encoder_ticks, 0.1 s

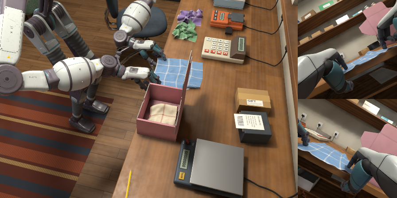R joints 47 55 -69 118 -32 -44 93, 614 -141 747, 49 19 -85, 84 17 52, 36, tips 21 19 153, 22 97 155, 9 54 93. L joints 73 36 -114 114 -44 -99 119, 566 63 741, 73 0 -69, -68 -13 -72, 30, tips 21 -23 153, 22 -93 155, 9 -54 93. Torso joints 476. Base. Camera 1005 -1024 1743, -28 60 -75, 91 42 0
2588,2674,1260,3388,1689,1544,3112,36,21,19,153,22,97,155,9,54,93,2873,2455,749,3349,1550,919,3406,30,21,-23,153,22,-93,155,9,-54,93,476,0,0,2048

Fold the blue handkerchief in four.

2544,2667,1282,3378,1584,1551,3167,31,21,23,153,22,93,155,9,54,93,2873,2455,749,3349,1552,920,3406,29,22,-23,153,22,-90,155,8,-54,93,476,0,0,2048
